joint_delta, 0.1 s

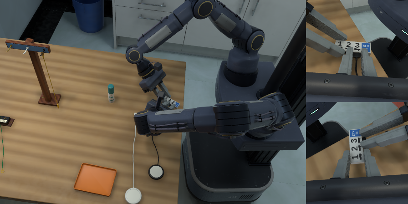R joints -24 59 -13 70 30 87 46, 438 51 56, -60 44 -67, 60 80 0, 24. L joints 19 50 21 86 14 81 53, 422 91 56, -51 -71 -49, -81 58 0, 14. Torso joints 383. Camera 592 815 1009, -8 -61 -79, -100 4 7

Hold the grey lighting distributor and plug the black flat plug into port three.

R500500500500499501500476 L498500498498498502502486
